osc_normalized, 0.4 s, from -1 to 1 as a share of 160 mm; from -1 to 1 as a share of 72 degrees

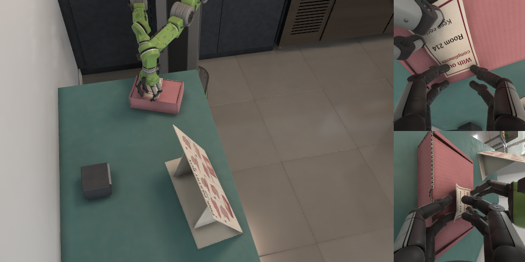R 589 -4 108, 72 36 -60, 64 2 77, 15, tips 19 -20 144, 18 12 143, -18 11 143, -18 -15 144. L 687 0 94, 10 -4 -99, 41 91 1, 37, tips 18 27 146, 18 -26 146, -18 -29 147, -18 29 146. Base. Camera 1854 357 1428, -60 -6 -80, -15 99 4

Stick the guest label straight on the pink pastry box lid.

[-0.004, -0.006, 0.010, 0.000, 0.000, 0.000, 0.53, 0.003, -0.062, 0.034, 0.000, 0.129, 0.049, 0.000, 0.143, 0.046, 0.000, -0.154, 0.053, 0.000, 0.000, 0.000, 0.000, 0.000, 0.000, -0.06, -0.001, 0.010, 0.002, 0.000, -0.009, 0.001, 0.000, 0.000, 0.000, 0.000, 0.000, 0.000, 0.000, 0.000, 0.000]
